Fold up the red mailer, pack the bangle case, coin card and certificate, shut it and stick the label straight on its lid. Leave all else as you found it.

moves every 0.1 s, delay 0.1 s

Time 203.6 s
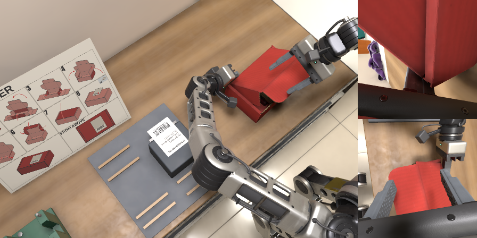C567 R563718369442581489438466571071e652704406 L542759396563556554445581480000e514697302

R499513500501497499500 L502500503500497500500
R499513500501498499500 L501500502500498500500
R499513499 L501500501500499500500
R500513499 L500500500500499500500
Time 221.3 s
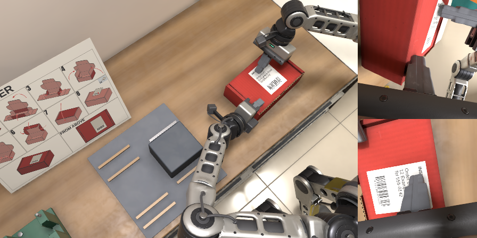C567 R558750395473592473429500570000e643715403 L557750368566536566526407525000e505698269

R521501490 L500504499
R515492488 L498492498
R508482494 L496480497
R503484499 L498482498
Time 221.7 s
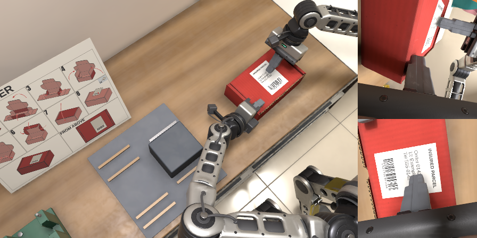C567 R566749395473593474429500571000e651716405 L557749367566537565527407526000e505697268

L500493499
R500500500
hold
R503499502500500500537 L499498499500500500537
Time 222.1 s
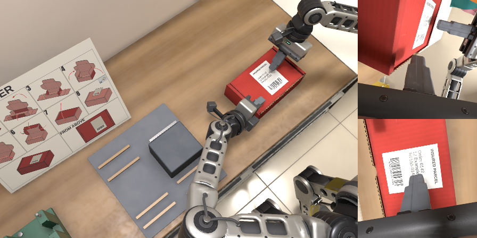C567 R567745394473593474429500571000e651714405 L557744366566538565527407526000e506693266

R516491512501500499500 L494488495
R530483522501500499540 L489477489500500500540
R538479526501500499540e530488505 L486472486500500500536e502496473
R539479527501500499540e530487504 L485472486500500500540e502502473
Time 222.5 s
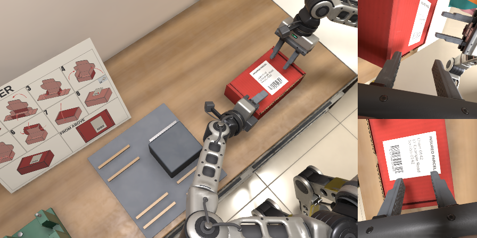C567 R574741400474593475429499571042e657712406 L554739364566538565527407526052e507691262

R537479527501500499539 L485472486500500500536e503503476
R535481525 L487473487e503505479
R522488515500500499500 L492484492
hold
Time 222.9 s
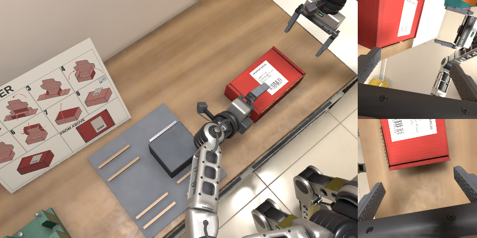C567 R590732411475594476429499571110e669707408 L548726358565538566527407527110e508692251

R499501501
hold
hold
L500500500
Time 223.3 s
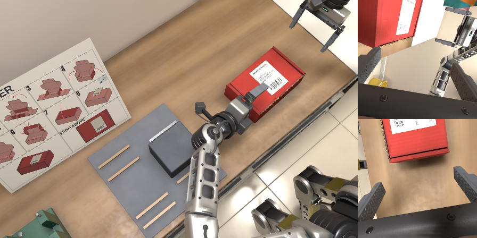C567 R592731413475594476429500571110e670707408 L547725357565538565527407527110e508692250

hold
hold
hold
hold
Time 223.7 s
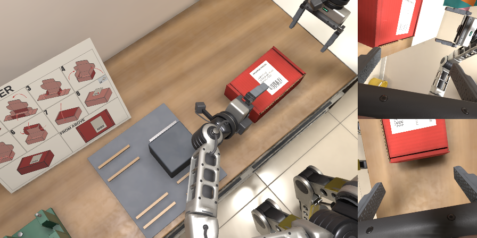C567 R592731413475594476429500571110e670707408 L547725357565538565527407526110e508692250

hold
hold
hold
hold
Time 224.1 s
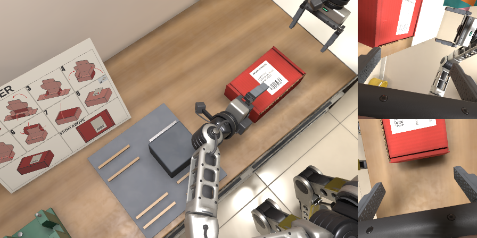C567 R592731413475594476429500571110e670707408 L547725357565538565527407526110e508692250

done
